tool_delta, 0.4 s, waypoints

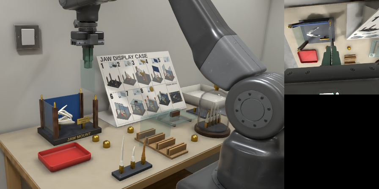R -191 185 1021, 0 100 -1, 75 0 66, 2. Base. Camera 436, 1 27 96, 100 -4 0

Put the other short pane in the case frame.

R500500507500500500498 B500500500
